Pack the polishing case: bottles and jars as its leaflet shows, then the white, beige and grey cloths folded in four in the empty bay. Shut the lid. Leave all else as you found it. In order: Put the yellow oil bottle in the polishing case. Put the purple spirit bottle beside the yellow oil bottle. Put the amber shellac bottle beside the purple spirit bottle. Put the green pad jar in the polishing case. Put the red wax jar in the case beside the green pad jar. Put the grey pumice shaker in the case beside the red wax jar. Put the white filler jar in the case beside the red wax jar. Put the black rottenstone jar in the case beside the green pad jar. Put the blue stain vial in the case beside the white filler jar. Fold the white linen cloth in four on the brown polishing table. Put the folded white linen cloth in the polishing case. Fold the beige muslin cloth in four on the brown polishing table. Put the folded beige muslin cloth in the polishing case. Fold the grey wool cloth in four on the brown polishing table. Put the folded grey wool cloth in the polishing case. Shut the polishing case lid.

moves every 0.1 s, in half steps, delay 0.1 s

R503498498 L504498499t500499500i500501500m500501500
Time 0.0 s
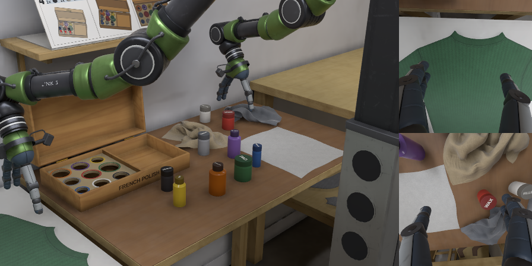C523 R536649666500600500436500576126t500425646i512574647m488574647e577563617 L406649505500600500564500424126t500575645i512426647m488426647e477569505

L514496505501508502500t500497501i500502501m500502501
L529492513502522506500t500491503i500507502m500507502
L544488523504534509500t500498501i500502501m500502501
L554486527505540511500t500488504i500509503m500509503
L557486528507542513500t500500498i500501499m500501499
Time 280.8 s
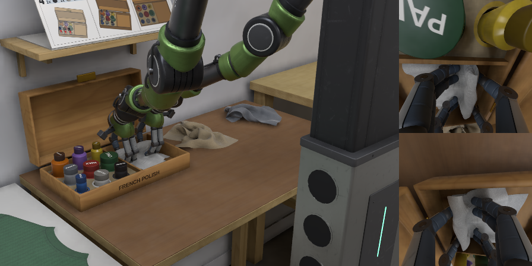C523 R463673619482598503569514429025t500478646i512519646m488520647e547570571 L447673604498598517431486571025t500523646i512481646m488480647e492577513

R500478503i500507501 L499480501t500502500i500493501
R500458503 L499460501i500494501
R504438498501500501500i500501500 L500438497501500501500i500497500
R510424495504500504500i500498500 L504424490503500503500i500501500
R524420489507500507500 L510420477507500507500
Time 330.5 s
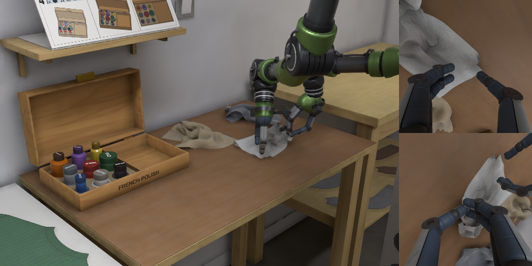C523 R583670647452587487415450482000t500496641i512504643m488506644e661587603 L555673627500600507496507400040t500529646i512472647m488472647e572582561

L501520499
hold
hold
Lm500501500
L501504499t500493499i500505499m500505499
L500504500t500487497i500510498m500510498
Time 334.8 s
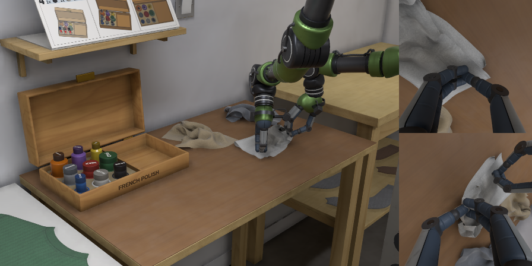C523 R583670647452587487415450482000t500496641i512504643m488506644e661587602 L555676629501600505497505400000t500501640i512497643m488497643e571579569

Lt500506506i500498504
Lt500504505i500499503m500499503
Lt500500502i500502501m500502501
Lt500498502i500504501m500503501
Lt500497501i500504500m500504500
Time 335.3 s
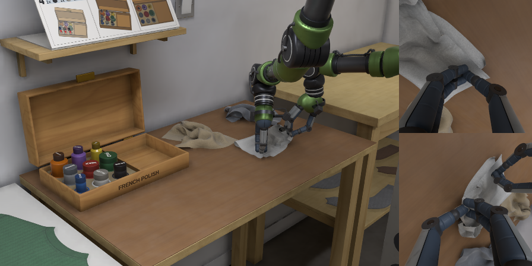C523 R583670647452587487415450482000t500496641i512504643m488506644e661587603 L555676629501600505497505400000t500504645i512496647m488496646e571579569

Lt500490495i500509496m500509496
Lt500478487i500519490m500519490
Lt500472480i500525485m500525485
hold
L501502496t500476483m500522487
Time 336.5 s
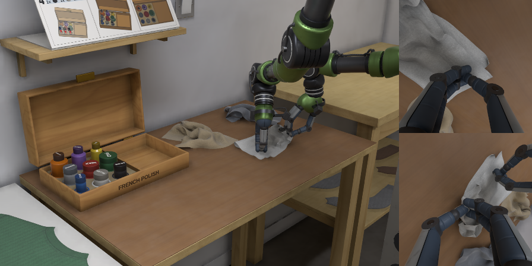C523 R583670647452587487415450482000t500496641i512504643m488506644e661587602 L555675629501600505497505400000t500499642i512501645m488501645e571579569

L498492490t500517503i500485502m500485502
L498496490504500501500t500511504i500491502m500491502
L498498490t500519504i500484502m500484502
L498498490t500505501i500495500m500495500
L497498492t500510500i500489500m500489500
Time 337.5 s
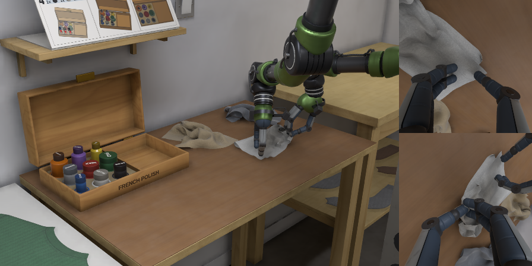C523 R583670647452587487415450482000t500496641i512504643m488506644e661587603 L554674626500600508497508400031t500524645i512477647m488477646e571581562

L498498490
L498500490
L498504493
L498510496
L500512497
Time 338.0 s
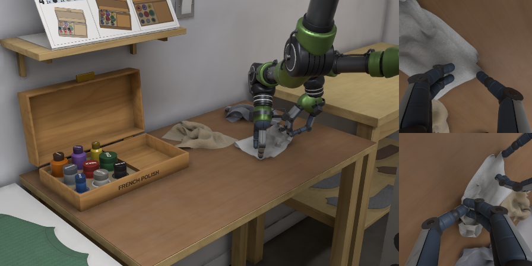C523 R583670647452587487415450482000t500496641i512504643m488506644e661587603 L553674624500600508497508400040t500529646i512472647m488472647e572582561

L501512499
L501508499
L501508499
hold
Lt500499500i500502500m500502500
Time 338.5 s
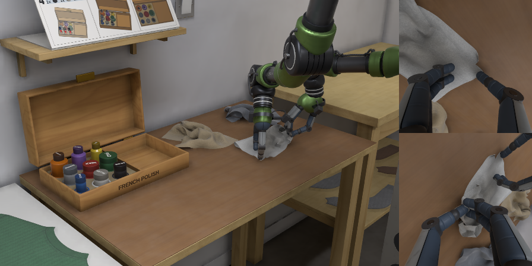C523 R583670647452587487415450482000t500496641i512504643m488506644e661587603 L553675624500600507497507400040t500529645i512472647m488472647e571581562

Lt500492499i500507499m500506499
Lt500498500i500502500m500502500
Lt500491498i500508498m500508498
Lt500501501i500501500m500500501
L500504500t500495499i500505499m500504499
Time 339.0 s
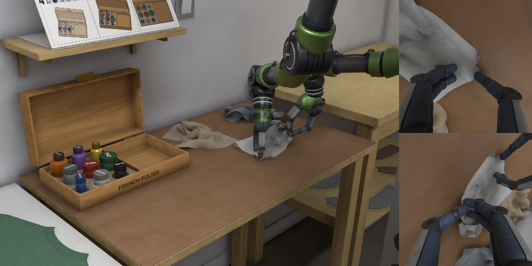C523 R583670647452587487415450482000t500496641i512504643m488506644e661587603 L553676624500600507497507400027t500522643i512478646m488478646e571581562

Lt500503502i500498501m500498501
Lt500497500i500503500m500504499
L501504499t500490497i500509497m500510497
L501504499t500482493i500515495m500516495
Lt500486495i500512496
Lt500495500i500505500m500505500
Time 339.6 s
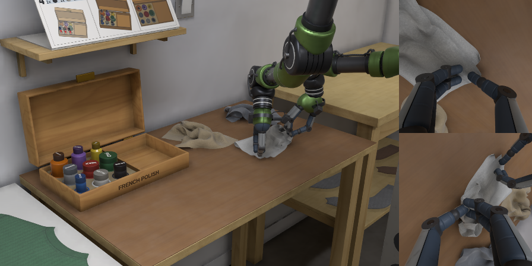C523 R583670647452587487415450482000t500496641i512504643m488506644e661587603 L553676625500600507497507400003t500509639i512489643m488489643e571581562

Lt500502503i500500502m500500502
Lt500506504i500496503m500496503
Lt500509504i500493503m500493503
Lt500511504i500491503m500491503
L501500499t500510503i500491502m500491502
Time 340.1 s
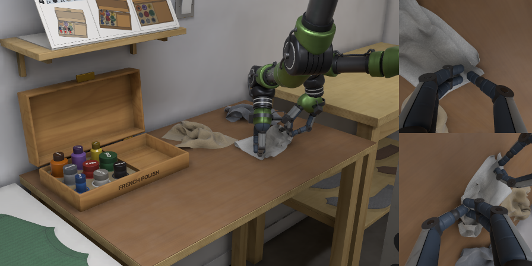C523 R583670647452587487415450482000t500496641i512504643m488506644e661587602 L553676625500600508497508400007t500512643i512488645m488488645e571581562

Lt500510503i500493501m500492501
Lt500507503i500499500m500497501
Lt500502502i500503500m500502500
L501504496t500495499i500508498m500508498
Lt500490496i500511496m500512496
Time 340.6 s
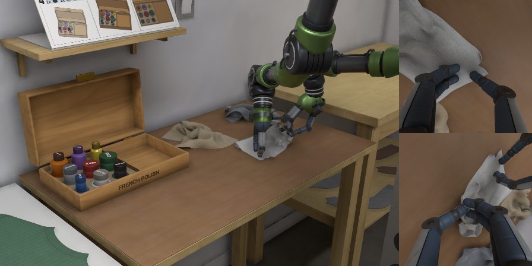C523 R583670647452587487415450482000t500496641i512504643m488506644e661587603 L553676625500600508497508400016t500516644i512483646m488482647e571581562

Lt500486494i500513495m500513495
L500502500t500489495m500510496
Lt500495498i500505499m500505499
Lt500512506i500491504m500491504
Lt500512506i500492504m500492504
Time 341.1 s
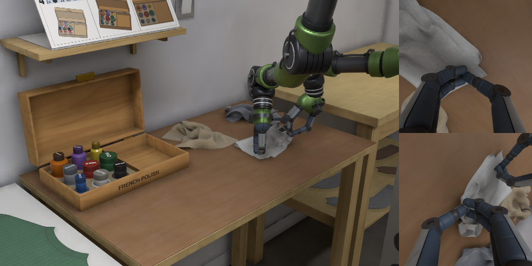C523 R583670647452587487415450482000t500496641i512504643m488506644e661587603 L553677625500600508497508400000t500504640i512494643m488494643e571581563

L501498499t500504503i500497502m500497502
Lt500496499i500504499m500504499
Lt500492496i500508497m500508497
Lt500490496i500509497m500509497
L500500500t500489494i500510496m500510496
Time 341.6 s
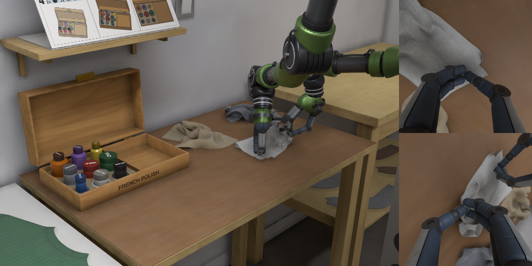C523 R583670647452587487415450482000t500496641i512504643m488506644e661587603 L554676625500600508497508400000t500505641i512494644m488494644e571581563

Lt500488494i500510496m500510496
Lt500484490i500514493m500514493
Lt500483490i500515493m500514493
Lm500514493
Lt500507506i500498504m500498504
hold
Lt500505505i500499503m500500503
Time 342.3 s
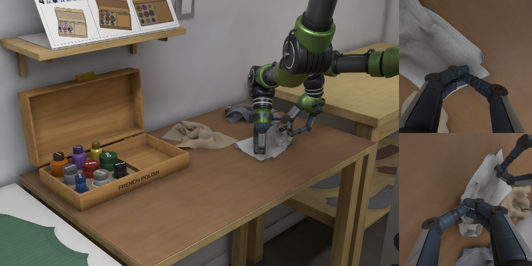C523 R583670647452587487415450482000t500496641i512504643m488506644e661587602 L553676625500600508497508400000t500501641i512498644m488497644e571581563

L501502499t500500502i500502501m500502501
Lt500499502m500503501
Lt500498501
Lt500498499i500502499m500503499
Lt500486493i500512494m500512494
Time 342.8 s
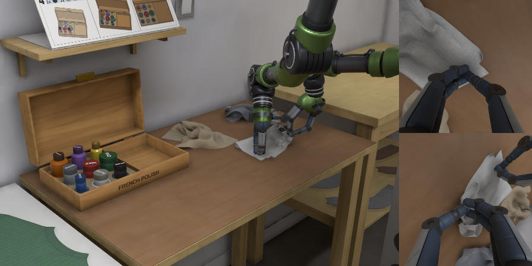C523 R583670647452587487415450482000t500496641i512504643m488506644e661587603 L553676625500600508497508400000t500504645i512498647m488498647e571581563

L501502499t500486492i500513494m500513494
L501496496t500494496i500505497m500505497
L501492496497500500500t500504500i500496499m500496499
L501490499493500499500t500515502i500485500m500485500
L501492501492500500500t500508502i500492501m500492501
Lt500513502i500487501m500487501
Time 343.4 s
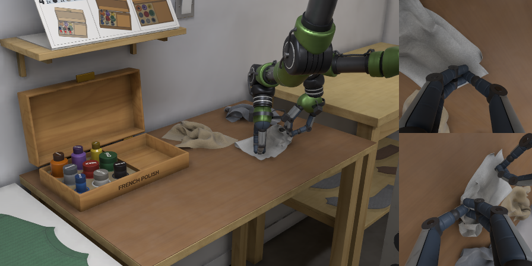C523 R583670647452587487415450482000t500496641i512504643m488506644e661587603 L553675625500600506497506400000t500506644i512494646m488494646e571581563

L501498501t500509500i500491500m500491500
hold
hold
hold
Lt500504500i500496500m500496500
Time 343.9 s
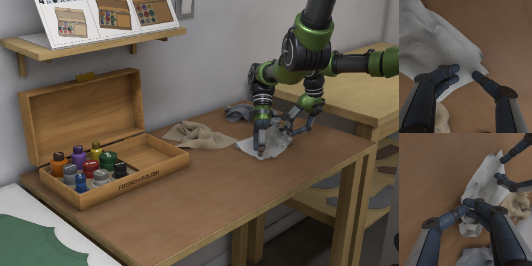C523 R583670647452587487415450482000t500496641i512504643m488506644e661587602 L554675626500600503497503400023t500520645i512481646m488481646e571580566

hold
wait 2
L500498500t500504500i500496500m500496500
hold
hold
Lt500501500
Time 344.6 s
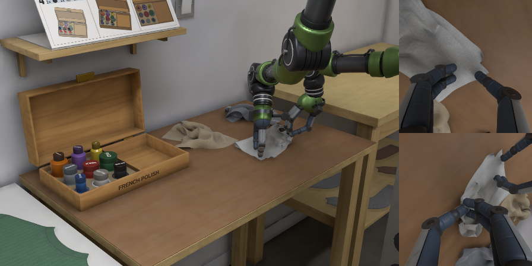C523 R583670647452587487415450482000t500496641i512504643m488506644e661587602 L554675626500600503497503400034t500527645i512475646m488475647e571580566

L503498500t500503500i500496500m500496500
Lt500503500
hold
hold
L500500500t500504500i500496500m500496500
hold
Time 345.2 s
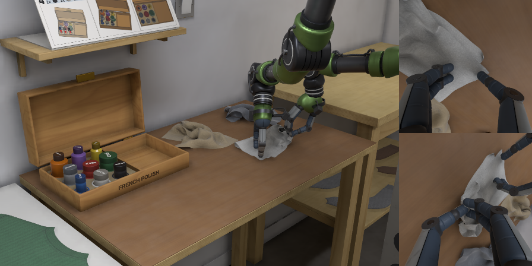C523 R583670647452587487415450482000t500496641i512504643m488506644e661587602 L554674626500600503497503400043t500531645i512470646m488470647e571580566

hold
hold
Lt500504500i500496500m500496500
L501498501
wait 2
Lt500503500i500497500m500497500
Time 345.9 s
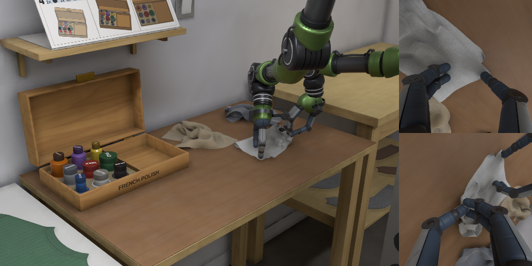C523 R583670647452587487415450482000t500496641i512504643m488506644e661587602 L554675627500600503497503400056t500537645i512464646m488464647e571580567

hold
hold
L501498499
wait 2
L501500501
hold
L501502501
L501506499
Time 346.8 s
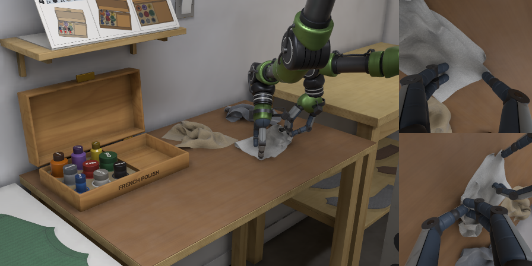C523 R583670647452587487415450482000t500496641i512504643m488506644e661587602 L554675627500600504497504400061t500540645i512462646m488462647e571579567

L501510499
L501512499
L501512499
hold
hold
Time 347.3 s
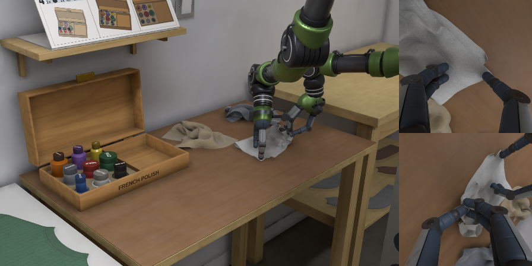C523 R583670647452587487415450482000t500496641i512504643m488506644e661587603 L554676627500600503497503400061t500540645i512462646m488462647e570579569

Lt500500501
hold
Lm500499500
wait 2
Lt500497501i500502500m500502500
L501510496t500494500i500504500m500505500
Lt500486498i500510499m500511499
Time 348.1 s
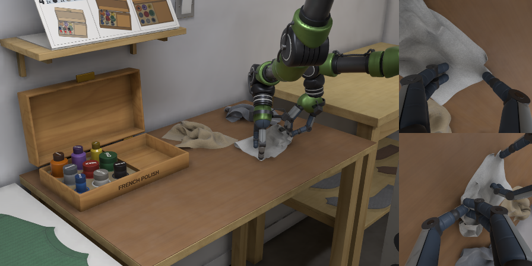C523 R583670647452587487415450482000t500496641i512504643m488506644e661587603 L554676628500600502497502400061t500540645i512462646m488462647e570578570

Lt500479496i500515498m500515498
Lt500481497i500514498m500514498
Li500510499m500510499
Lt500496501i500506500
Lt500502502i500501501m500501501
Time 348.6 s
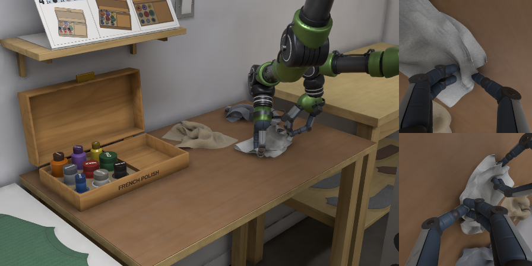C523 R583670647452587487415450482000t500496641i512504643m488506644e661587603 L554677628500600503496503400024t500519642i512478644m488478644e570578570

Lt500508503i500495502m500495502
Lt500513503i500491502m500491502
Lt500514503i500490502m500490502
Lt500514503i500491501m500491501
Lt500513503i500492501m500493501
